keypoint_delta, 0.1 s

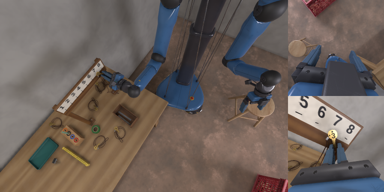R -301 751 450, -83 2 55, 42 -63 65, 13. L 554 846 239, 5 92 -38, -99 0 -13, 94. Base. Camera 1102, -7 93 37, 100 8 0

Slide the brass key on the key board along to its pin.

R496500502500501501500501501 L500500500 B500500500
